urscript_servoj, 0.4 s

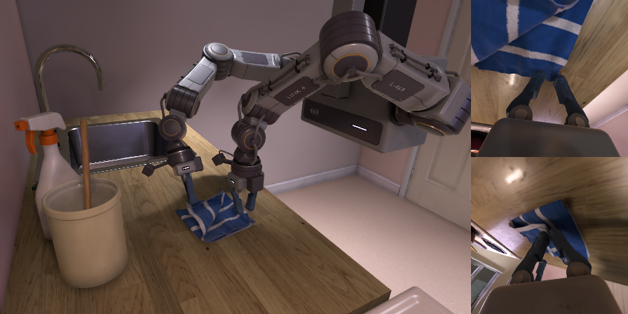R joints 101 20 56 75 38 -35 -14, 454 -70 44, -8 46 -88, -16 -88 -45, 1. L joints 119 -6 49 97 43 -24 -71, 355 16 45, 0 0 -100, -99 -12 0, 15. Torso joints 623. Base. Camera 679 550 440, -44 -80 -39, -88 47 3
servoj([1.7705, 0.3439, 0.9787, 1.3161, 0.6710, -0.6145, -0.2419]) # right
rq_move(250) # right
servoj([2.0714, -0.1020, 0.8478, 1.6917, 0.7507, -0.4143, -1.2451]) # left
rq_move(202) # left
set_torso([0.623])
set_base([0.000, 0.000, 0.0000])

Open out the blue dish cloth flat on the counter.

rq_move(255) # right
servoj([2.0892, -0.0977, 0.8554, 1.6963, 0.7557, -0.4307, -1.2440]) # left
